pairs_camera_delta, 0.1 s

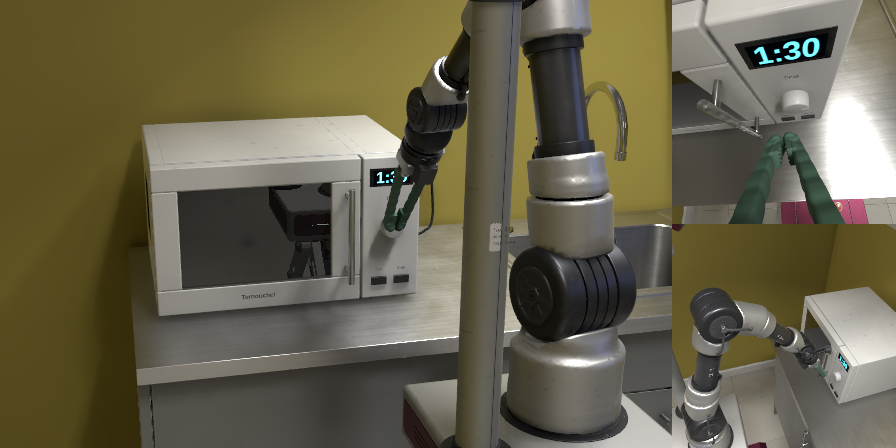R 104 -5 1633, -21 68 71, 94 -6 33, 0. Camera 678, 0 -95 -30

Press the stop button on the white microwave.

position x=+6 y=+42 z=+20 rotation rx=+8.2 ry=-1.5 rz=+1.6 grip=+1
